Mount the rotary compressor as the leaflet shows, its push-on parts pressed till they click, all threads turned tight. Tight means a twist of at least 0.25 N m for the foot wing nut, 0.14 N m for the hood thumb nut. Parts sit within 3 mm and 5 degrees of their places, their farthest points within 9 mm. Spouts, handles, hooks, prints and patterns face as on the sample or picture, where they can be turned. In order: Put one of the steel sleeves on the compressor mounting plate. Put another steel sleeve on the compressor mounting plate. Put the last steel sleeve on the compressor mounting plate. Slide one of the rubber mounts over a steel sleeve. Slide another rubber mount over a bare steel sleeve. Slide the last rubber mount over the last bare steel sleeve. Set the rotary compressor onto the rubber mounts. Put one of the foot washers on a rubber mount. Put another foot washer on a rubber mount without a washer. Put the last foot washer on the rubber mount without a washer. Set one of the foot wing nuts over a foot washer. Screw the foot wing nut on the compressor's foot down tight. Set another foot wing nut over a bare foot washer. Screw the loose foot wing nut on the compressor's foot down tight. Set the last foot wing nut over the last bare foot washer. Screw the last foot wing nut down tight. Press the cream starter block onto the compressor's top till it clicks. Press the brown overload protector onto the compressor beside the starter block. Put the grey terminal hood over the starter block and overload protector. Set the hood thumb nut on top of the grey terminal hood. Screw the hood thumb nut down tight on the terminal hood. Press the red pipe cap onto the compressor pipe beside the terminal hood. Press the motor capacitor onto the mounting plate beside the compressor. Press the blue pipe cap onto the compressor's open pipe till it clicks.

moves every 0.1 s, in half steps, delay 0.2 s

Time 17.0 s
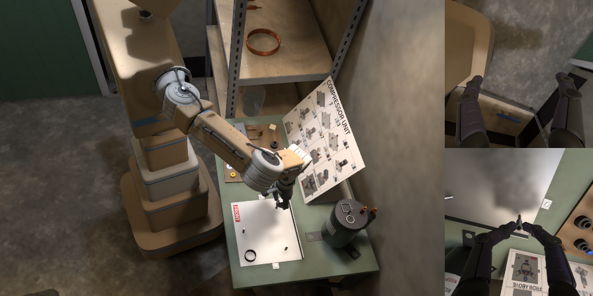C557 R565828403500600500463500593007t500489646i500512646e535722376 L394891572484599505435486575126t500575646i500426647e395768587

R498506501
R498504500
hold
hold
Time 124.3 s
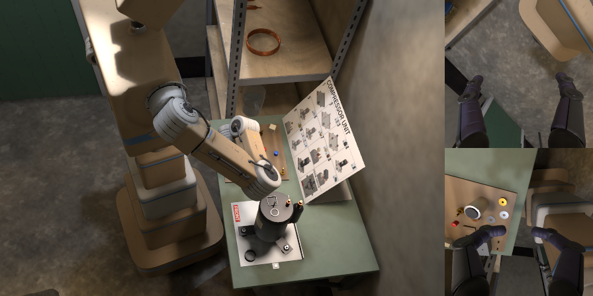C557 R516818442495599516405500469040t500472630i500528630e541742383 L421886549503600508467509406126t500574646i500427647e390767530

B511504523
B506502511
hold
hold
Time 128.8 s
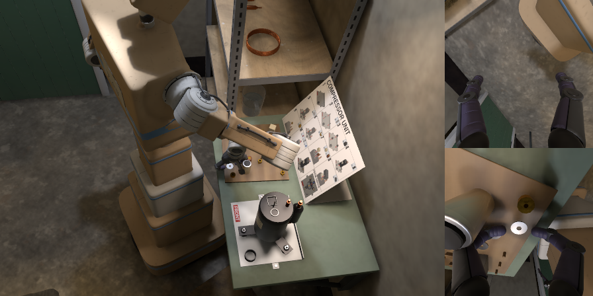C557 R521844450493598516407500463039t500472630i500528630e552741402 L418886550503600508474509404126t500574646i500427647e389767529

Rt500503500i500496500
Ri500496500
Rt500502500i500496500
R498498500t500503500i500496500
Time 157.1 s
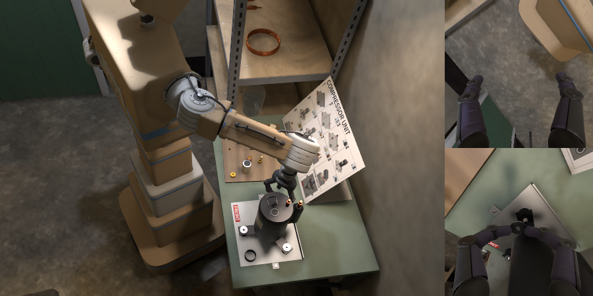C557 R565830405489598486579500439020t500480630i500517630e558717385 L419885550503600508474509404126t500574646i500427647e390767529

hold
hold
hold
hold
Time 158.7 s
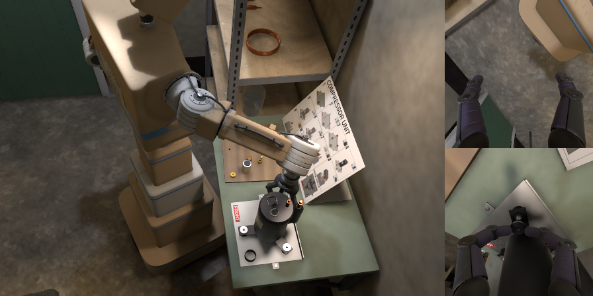C557 R566833404488598487579501439020t500480630i500517630e558719386 L419885550503600508474509404126t500574646i500427647e390767529

R496512499
R498508500
R498506501
R498504501
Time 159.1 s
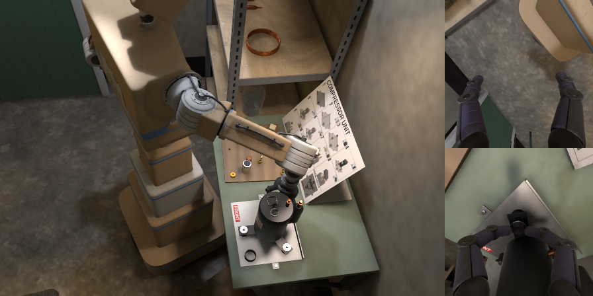C557 R565836403488598487579502439020t500480630i500517630e557721387 L419885550503600509474509404126t500574646i500427647e390767529

hold
R498498500
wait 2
R498500500
R498504500
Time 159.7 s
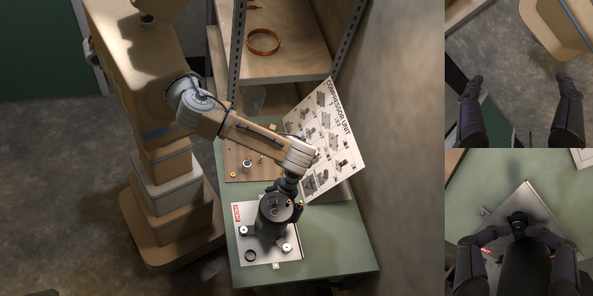C557 R565837403488598487579501439020t500480630i500517630e557722387 L419885550503600508474509404126t500574646i500427647e390767529

R498506501
R498506501
hold
hold
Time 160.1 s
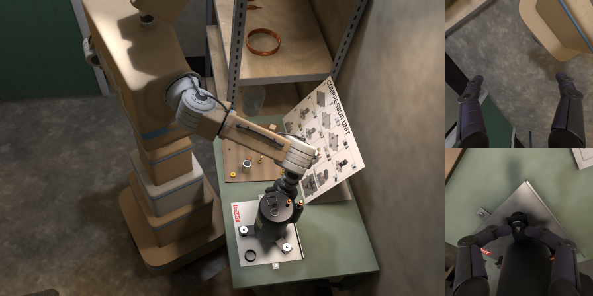C557 R565839404488598487579502439020t500480630i500517630e557723388 L419885550503600508474509404126t500574646i500427647e390767529

hold
R498496500t500502499i500498499
Rt500501500i500499500
R498494500t500498500i500502500
R498492500t500495500i500505500
R498484500t500490500i500511500
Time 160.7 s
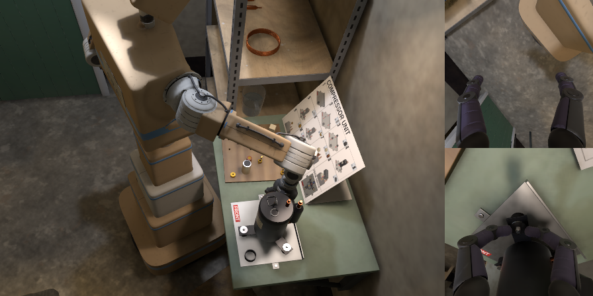C557 R565839403488598487579501439020t500480630i500517630e557723388 L419885550503600508474509404126t500574646i500427647e390767529

R498476500t500493500i500509500
R498482501
hold
R498496501
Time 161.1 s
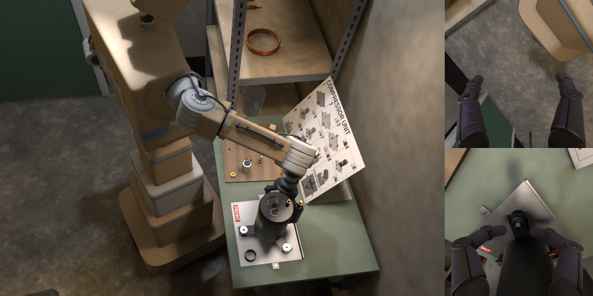C557 R565835403488599487579501439039t500471630i500527630e557721386 L419885550503600509474509404126t500574646i500427647e390767529

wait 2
Rt500495506i500506506
R498498500t500481514i500520514
Rt500470516i500535516
Rt500464509i500538509
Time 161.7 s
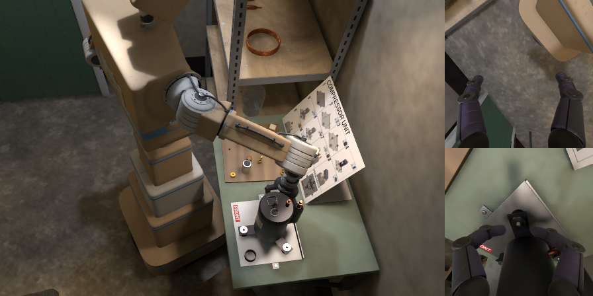C557 R565835404488598487579501439047t500468634i500531634e557721386 L419885550503600508474509404126t500574646i500427647e390767529

Rt500475502i500526502
Rt500486498
hold
hold
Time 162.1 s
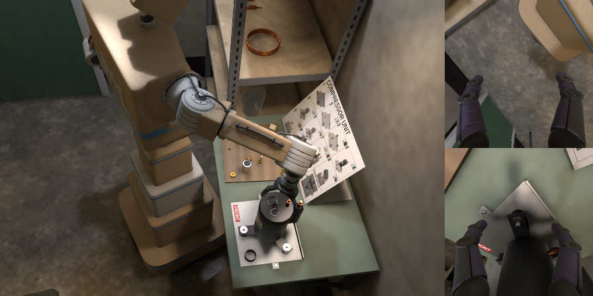C557 R566835403488598487579501439126t500428647i500574647e557721387 L419885550503600508474509404126t500574646i500427647e390767529

R491478518498504500500t500505500i500494500
R481462541497508497500t500514500i500488500
R472468569495512497500i500488500
R464488592495512497500t500509500i500489500
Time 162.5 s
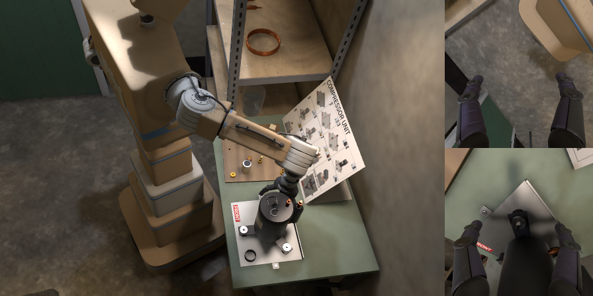C557 R565833406488598487578501437124t500430646i500570647e558719387 L419885550503600509474509404126t500574646i500427647e390767529

R466500603496508501500t500505500i500489500
R467502603t500504500i500489500
R471502598501500504500t500505500i500489500
R472502592t500506500i500489500
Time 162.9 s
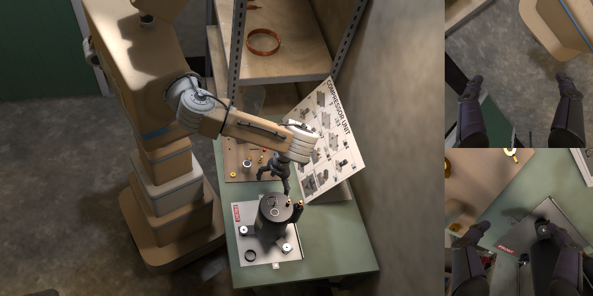C557 R558831425488598484573498432096t500443646i500555647e560723403 L419886550503600508474509404126t500574646i500427647e390767529

R474502584t500508500i500489500
R476502570500502502500t500508500i500488500
R481502557t500508500i500488500
R488502540t500508500i500488500
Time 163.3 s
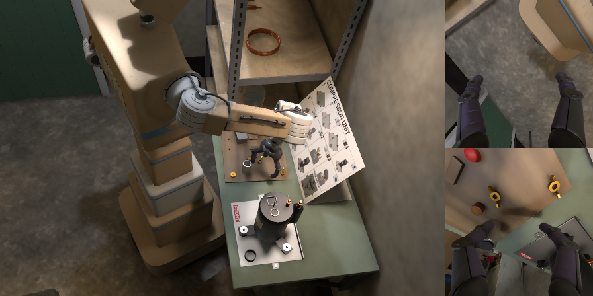C557 R553832444486598485573500432075t500451646i500542647e559726419 L419886550503600508474509404126t500574646i500427647e389767529

R493500521t500508500i500488500
Rt500511500i500487500
Rt500512500i500488500
R499498498t500512500i500494500
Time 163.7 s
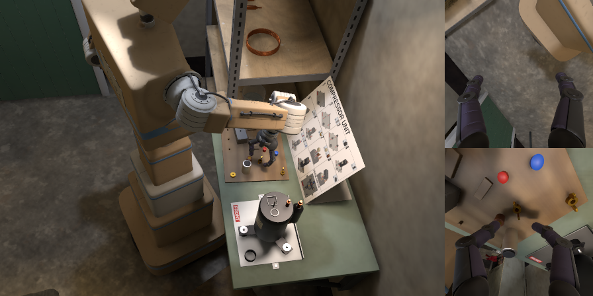C557 R550833452486598484573500432050t500461646i500527647e557727424 L418886551503600508474509404126t500574646i500427647e389767529

Rt500512500i500495500
Rt500507500i500498499
Rt500510497i500483494
R501498496t500505500i500499500
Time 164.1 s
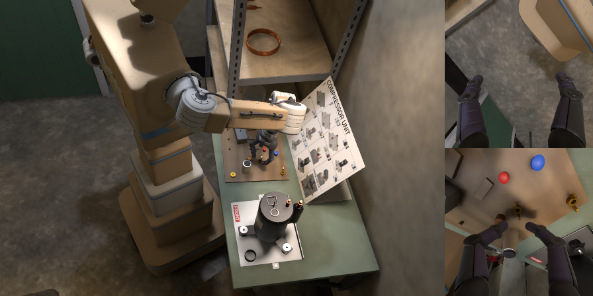C557 R550833452486598485573500432025t500476646i500518647e557727424 L418886550503600508474509404126t500574646i500427647e389767529

Rt500511496i500486494
Rt500500501i500507502
hold
hold
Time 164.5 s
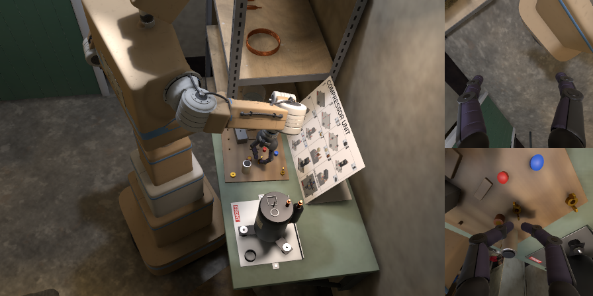C557 R551833452486598485573500432004t500487644i500508643e557727423 L418886550503600508474509404126t500574646i500427647e389767529

hold
hold
hold
R498512501500492500500
R497526503500486500500
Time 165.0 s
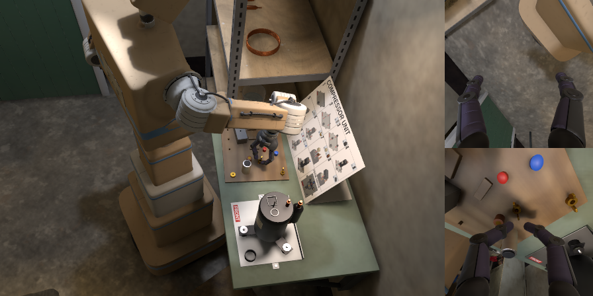C557 R551833452486598485573500432017t500483646i500517646e557727423 L418886550503600508474509404126t500574646i500427647e389767529

R498528501
R498522500
R499512498
hold
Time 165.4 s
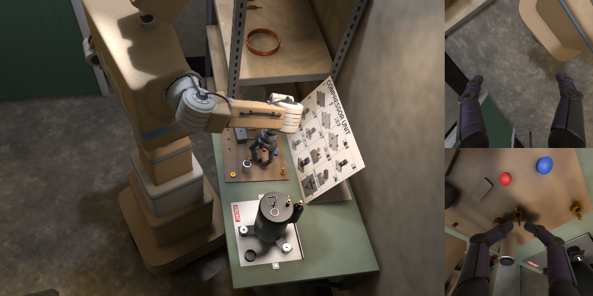C557 R550838452486598484577500436017t500483646i500517646e555731427 L418886551503600508474509404126t500574646i500427647e389767529

hold
hold
Rt500504500i500496500
hold
Rt500504500i500496500
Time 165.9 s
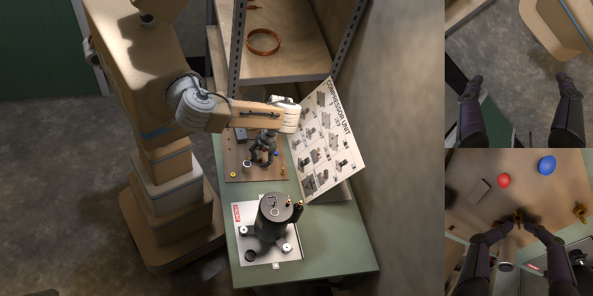C557 R550839452487598484577500436016t500483646i500516646e555731427 L418886550503600508474509404126t500574646i500427647e389767529

Rt500504500i500496500
Rt500504500i500496500
Rt500504500i500496500
Rt500504500i500496500
Rt500504500i500496500
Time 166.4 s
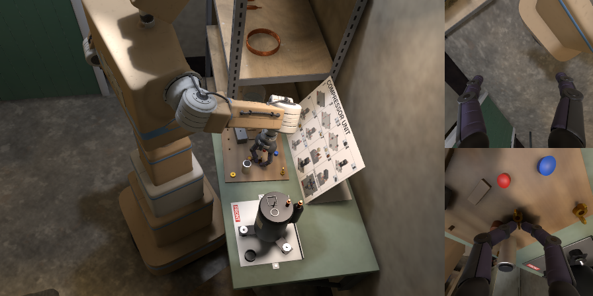C557 R551839452487598484577500436003t500490646i500510646e555731427 L418886550503600508474509404126t500574646i500427647e389767529

Rt500503499i500495498
Rt500510494i500483491
Rt500518490i500473484
Rt500519489i500472483
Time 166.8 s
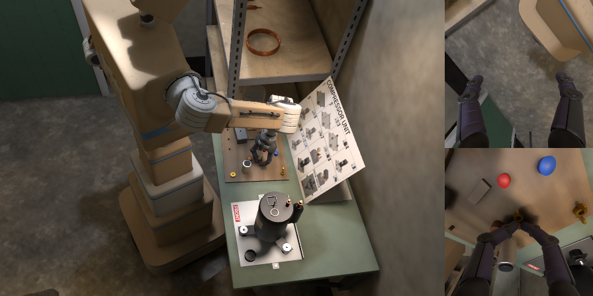C557 R551839452487598484577500436000t500492646i500508646e555731427 L418886550503600508474509404126t500574646i500427647e389767529

R499492498i500472483
R498480500
R501468494500504498500
R506460485500512498500
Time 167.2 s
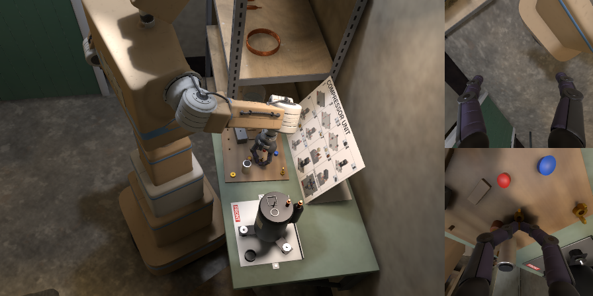C557 R550837452487598484577500436000t500493645i500507646e555730426 L418886550503600508474509404126t500574646i500427647e389767529

R516454471501528496500
R526454455502544492500
R538454442502558490500
R544458435502564490500
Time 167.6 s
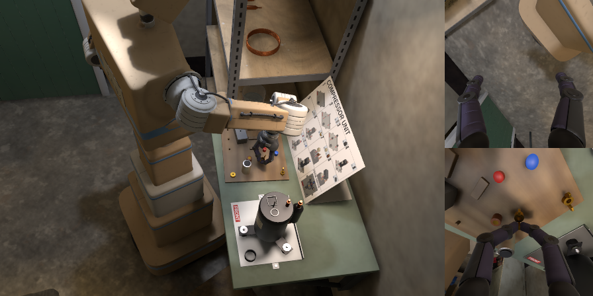C557 R553830448487598486567498426000t500493645i500507646e560724415 L418886551503600508474509404126t500574646i500427647e389767529

R550456432504566491500
R557450432504568491500
R560446435504564491500
R564442436506560491500
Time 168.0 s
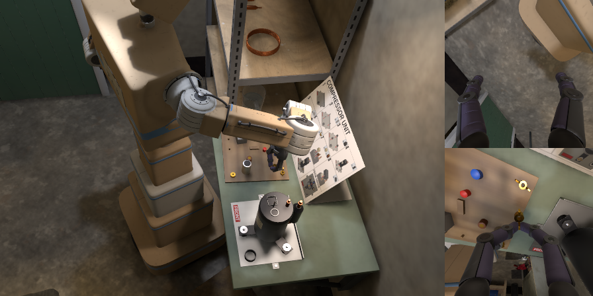C557 R563821435490599495526497403000t500493645i500507646e560718395 L418886550503600508474509404126t500574646i500427647e389767529

R563440438506556493500
R563440438505552495500
R560440435505550497500
R553442429506548500500e481468454
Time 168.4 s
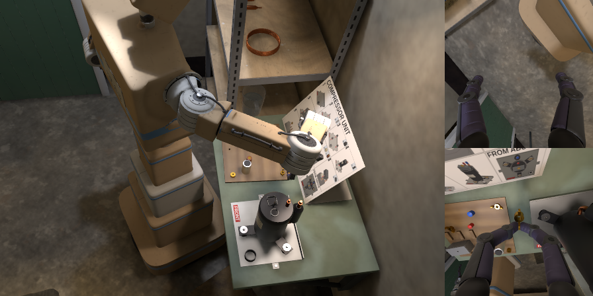C557 R577809421495600502482502402000t500493645i500507646e557711379 L418885550503600508474509404126t500574646i500427647e390767529

R545444421506546501500
R535450412505544503500
R523462403503544505500
R511474400502542507500
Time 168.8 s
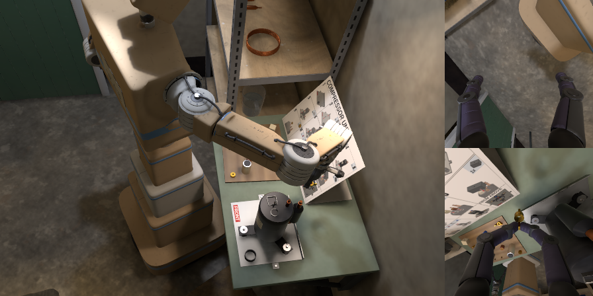C557 R589797405497600509449506414000t500493645i500507646e551705369 L419885550503600508474509404126t500574646i500427647e390767529

R495490398502544509500
R481508398501546511500
R465532411502546509500
R453552426502548507500
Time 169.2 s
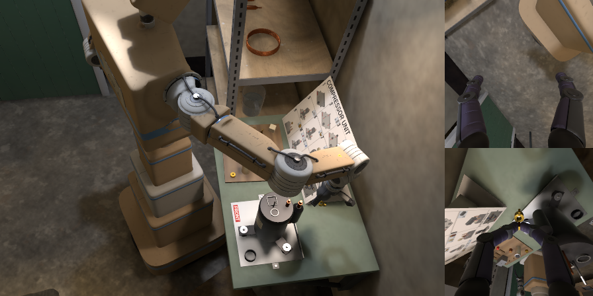C557 R590794384494599513424504436000t500493645i500507646e546705361 L419885550503600509474509404126t500574646i500427647e390767529

R444566444503548505500
R444572461503544503500
R448568476503536503500
R454562486502532500500
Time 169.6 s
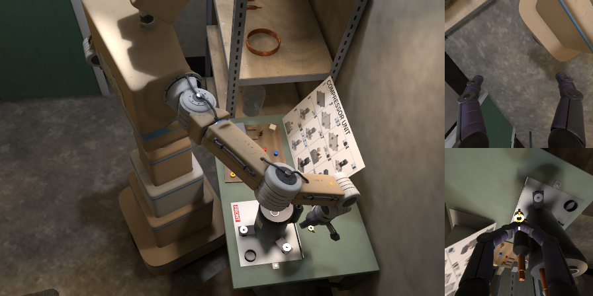C557 R579808368494598518405500469000t500493645i500507646e538708353 L418885550503600509474509404126t500574646i500427647e390767530

R460554494502526500500
R469540498502518499500
R479526501502512499500
R490510499
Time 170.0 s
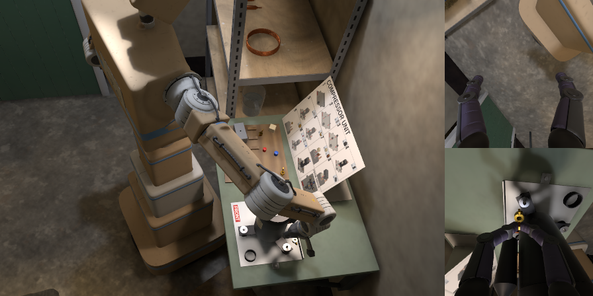C557 R571820366497598520401500488000t500493645i500507646e535711351 L419885550503600509474509404126t500574646i500427647e390767530

R496500501
hold
hold
hold
